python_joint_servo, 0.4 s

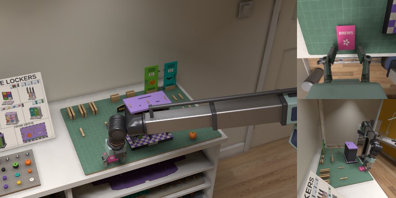R joints -67 81 217 218 -14 -74 71, 450 820 25, 26 2 -97, 0 -100 -2, 60. Torso joints 699. Base. Camera -616 1138 1095, 75 -33 -57, -39 -92 1
arm.servo_j([-1.174, 1.409, 0.217, 0.218, -0.242, -1.295, 1.232])
arm.gripper.move(0.060)
torso.move(0.699)
base.move(0.000, 0.000, 0.000)

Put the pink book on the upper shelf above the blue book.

arm.gripper.move(0.036)
